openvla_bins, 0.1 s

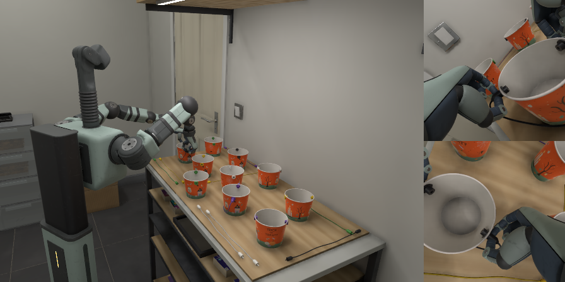R -139 61 1668, -57 70 43, 82 55 18, 2, tips 13 28 90, 16 46 92, 5 38 53, -8 36 47. L -138 17 1794, 32 94 14, -95 32 2, 1, tips 15 -28 90, 16 -46 92, 5 -38 53, -9 -37 47. Base. Camera 677, 2 -95 -32

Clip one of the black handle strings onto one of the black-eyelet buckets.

129 128 128 128 128 129 0 129 128 128 128 128 128 128 128 128 128 128 128 129 128 128 128 128 129 0 128 128 128 128 128 128 128 128 128 128 128 128 128 128 128
